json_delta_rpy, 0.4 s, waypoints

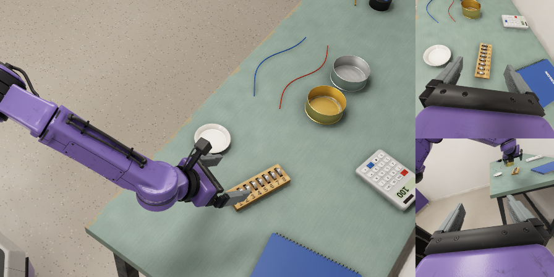R 509 -58 150, -9 99 -11, 99 8 -12, 94. L 699 485 117, 30 77 -56, 93 -36 0, 94. Camera 995 -80 1135, -31 50 -81, 81 58 4

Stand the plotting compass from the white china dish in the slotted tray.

{"done": true}
